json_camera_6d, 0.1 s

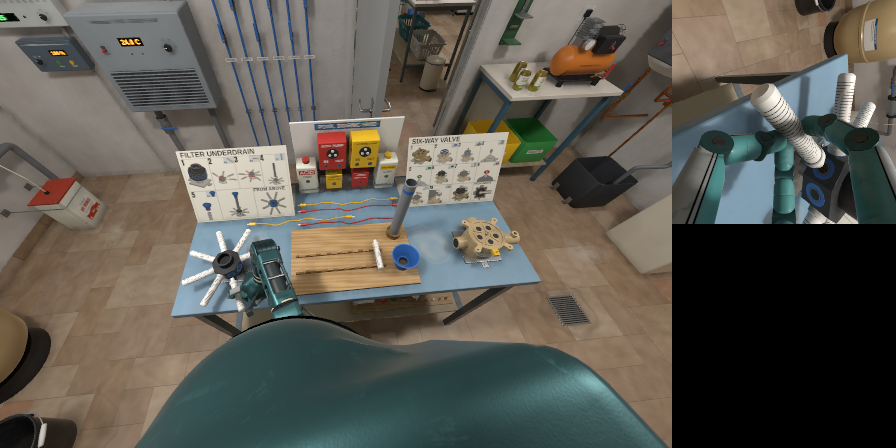R -318 239 815, -68 45 58, -58 -81 -5, 11, tips 0 -6 145, 24 14 154, -7 4 148. Base. Head -26 55. Camera 1711, 0 -57 -82
{"arm": {"position": [-0.318, 0.239, 0.815], "rotation": [-0.451, 0.371, -0.812, -0.581, -0.813, -0.049], "gripper": 0.011, "thumb": [0.000, -0.006, 0.145], "index": [0.024, 0.014, 0.154], "middle": [-0.007, 0.004, 0.148]}, "base": [0.000, 0.000, 0.000], "head": [-0.451, 0.960]}

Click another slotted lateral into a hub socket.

{"arm": {"position": [-0.319, 0.237, 0.815], "rotation": [-0.451, 0.372, -0.811, -0.581, -0.813, -0.050], "gripper": 0.000, "thumb": [0.000, 0.001, 0.141], "index": [-0.013, -0.007, 0.130], "middle": [0.012, -0.006, 0.133]}, "base": [0.000, 0.000, 0.000], "head": [-0.451, 0.960]}
